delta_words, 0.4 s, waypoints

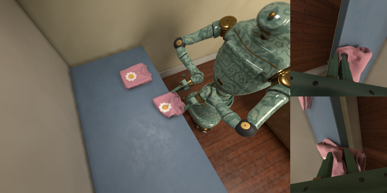R 210 949 529, -82 46 -33, 43 89 18, 28. L 271 943 378, -65 71 -28, -65 -71 -27, 5. Base. Camera 971, -2 89 46, 100 2 0

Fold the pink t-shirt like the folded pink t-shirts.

R right 0 tipaway 0 close 14 L right 0 tipaway 0 close 5 B500500500
